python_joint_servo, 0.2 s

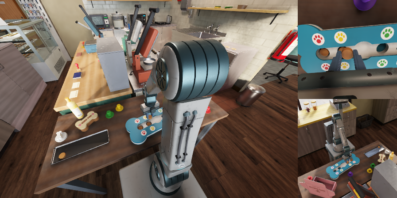R joints 6 4 -3 136 1 40 -16, 376 -48 84, 0 1 -100, 11 -99 -1, 28. Torso joints 586. Base. Camera -1 118 638, 66 -28 -69, -39 -92 0
arm.servo_j([0.107, 0.071, -0.050, 2.368, 0.018, 0.704, -0.277])
arm.gripper.move(0.028)
torso.move(0.586)
base.move(0.000, 0.000, 0.000)

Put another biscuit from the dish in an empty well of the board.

arm.servo_j([0.209, 0.099, -0.124, 2.333, 0.021, 0.711, -0.454])
arm.gripper.move(0.026)
